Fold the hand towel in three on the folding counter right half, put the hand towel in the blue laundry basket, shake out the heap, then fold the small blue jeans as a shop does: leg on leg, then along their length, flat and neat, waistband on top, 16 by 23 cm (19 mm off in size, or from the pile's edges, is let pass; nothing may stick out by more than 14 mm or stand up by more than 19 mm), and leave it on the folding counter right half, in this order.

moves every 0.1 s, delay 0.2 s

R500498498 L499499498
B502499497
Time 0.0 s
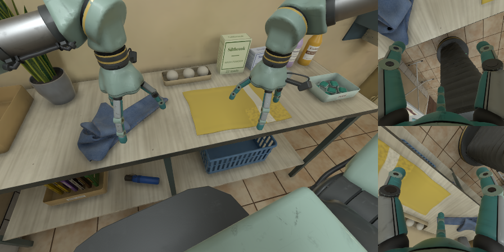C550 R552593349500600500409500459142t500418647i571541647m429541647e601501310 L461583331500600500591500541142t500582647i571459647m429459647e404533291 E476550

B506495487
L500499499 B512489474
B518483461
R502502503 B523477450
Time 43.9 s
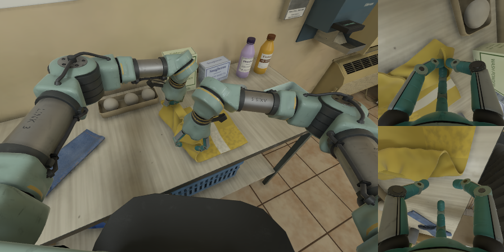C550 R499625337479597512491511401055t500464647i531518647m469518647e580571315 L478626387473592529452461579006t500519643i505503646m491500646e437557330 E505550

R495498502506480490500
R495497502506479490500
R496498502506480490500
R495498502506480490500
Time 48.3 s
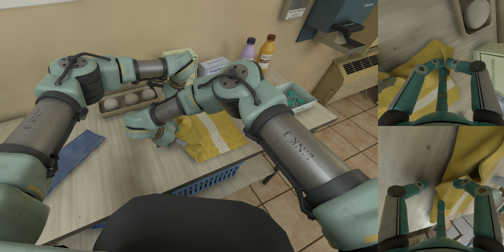C550 R486640351535584540582451530056t500464647i531518647m469518647e525554317 L478626387473592529452461579006t500519643i505503646m491500646e437558330 E505550

R506498501
R509498503
R510498503
R510498504
R510498503
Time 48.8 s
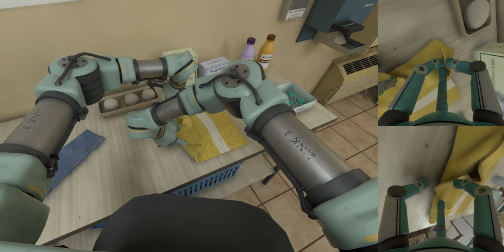C550 R487640351535584540582451530056t500464647i531518647m469518647e526554317 L478626387473592529452461579006t500519643i505503646m491500646e437558330 E505550

R508496503
R507495502
R506493502
R506493502
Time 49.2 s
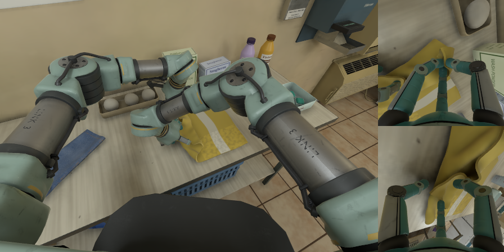C550 R490640353535584540582451530056t500464647i531518647m469518647e528553318 L478626387473592529452461579006t500519643i505503646m491500646e437558330 E505550

R506493502
R506493502
R506492502
R506492502
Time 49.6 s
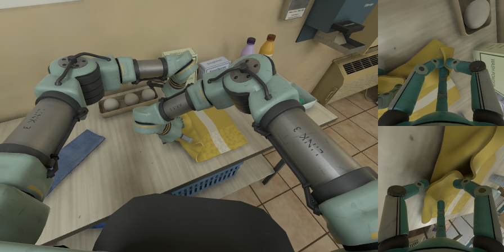C550 R492638354535584540582451530056t500464647i531518647m469518647e530552318 L478626387473592529452461579006t500519643i505503646m491500646e437558330 E505550

hold
hold
hold
hold
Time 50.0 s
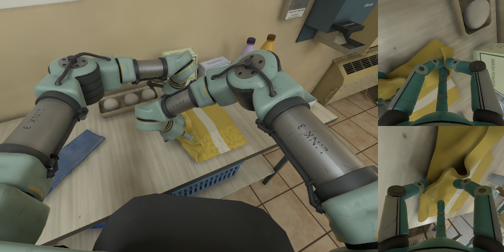C550 R493636355535584540582451530056t500464647i531518647m469518647e532550319 L478626387473592529452461579006t500519643i505503646m491500646e437558330 E505550

R502499498t500505500i496498500m505497500
R503499498
R504499498t500505500i496498500
R504499498t500505500i496498500m505497500
R504500498t500505500i496498500m505497500
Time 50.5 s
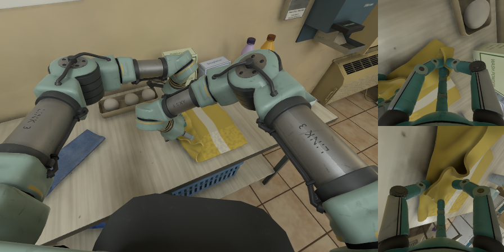C550 R494636355535584540582451530048t500468647i528516647m473515647e532550319 L478626387473592529452461579006t500519643i505503646m491500646e437558330 E505550

Rt500505500i496498500m505497500
R502500498500500501500t500505500i496497500m505497500
R501500498499500503500t500505500i496497500m505497500
R500500498498499504500t500505500i496497500m505497500
